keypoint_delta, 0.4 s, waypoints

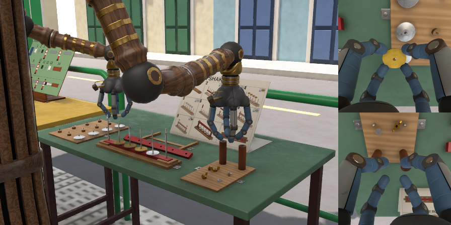R 202 407 1290, 0 100 0, -4 0 100, 39, tips 0 -30 179, 29 0 179, 0 29 179, -29 0 179. L -258 441 1760, 0 100 1, -100 0 -5, 45, tips 0 33 178, 33 0 178, 0 -32 178, -32 0 178. Base. Camera 520, 0 24 97, 100 2 0

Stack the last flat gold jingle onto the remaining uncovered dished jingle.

R500500500500500495500500504t500500500i500500500m500500500r500500500 L567465365514501499484501498t500498499i495500498m500504499r505500498 B500500500
